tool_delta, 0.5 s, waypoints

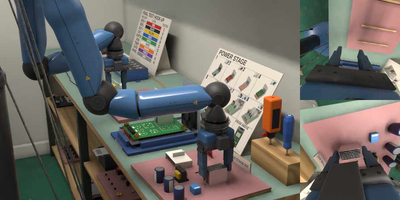R 170 645 1228, 0 100 0, -91 0 -42, 73. L -147 568 1781, 0 100 0, 93 0 36, 50. Base. Camera 704, -1 33 94, 100 3 0

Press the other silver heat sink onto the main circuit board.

R500500504500500500473 L500500500499500500500 B500500500
